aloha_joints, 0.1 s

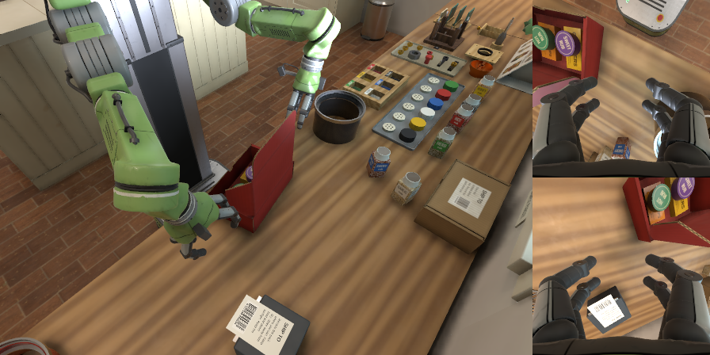R joints 16 18 61 15 61 -126 -52, 580 -268 178, -5 31 -95, 13 94 30, 68, tips 18 -42 146, 18 42 146, -18 42 146, -18 -42 147. L joints 8 -37 86 50 60 -123 -27, 441 174 141, 2 -28 -96, -42 87 -26, 67, tips 19 42 146, 18 -42 146, -18 -42 147, -18 42 146. Torso joints 775. Base. Camera 876 -412 727, -44 46 -77, 72 70 0
[0.134, -0.644, 1.492, 0.877, 1.039, -2.155, -0.478, 0.54, 0.019, 0.042, 0.146, 0.018, -0.042, 0.146, -0.018, -0.042, 0.147, -0.018, 0.042, 0.146, 0.282, 0.307, 1.071, 0.261, 1.071, -2.204, -0.910, 0.54, 0.018, -0.042, 0.146, 0.018, 0.042, 0.146, -0.018, 0.042, 0.146, -0.018, -0.042, 0.147, 0.775, 0.000, 0.000, 0.000]

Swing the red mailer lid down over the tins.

[0.203, -0.620, 1.520, 0.831, 1.146, -2.119, -0.453, 0.54, 0.019, 0.042, 0.146, 0.018, -0.042, 0.147, -0.018, -0.042, 0.147, -0.018, 0.042, 0.146, 0.316, 0.411, 0.968, 0.214, 1.233, -2.228, -0.855, 0.54, 0.018, -0.042, 0.146, 0.018, 0.042, 0.146, -0.018, 0.042, 0.146, -0.018, -0.042, 0.147, 0.771, 0.000, 0.000, 0.000]
